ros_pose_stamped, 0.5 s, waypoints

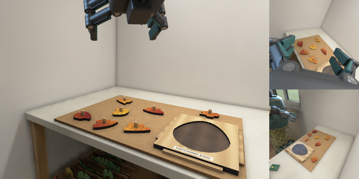R 611 -79 297, 67 61 -43, 69 -72 5, 112. Camera 287 -280 256, 86 45 -23, 47 -88 3
pose: {position: {x: 0.6106, y: -0.0792, z: 0.2967}, orientation: {x: -0.782, y: -0.326, z: -0.501, w: 0.179}}
gripper: {position: 0.1119}

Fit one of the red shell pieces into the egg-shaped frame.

pose: {position: {x: 0.6745, y: 0.0555, z: 0.1801}, orientation: {x: -0.714, y: -0.529, z: -0.375, w: 0.262}}
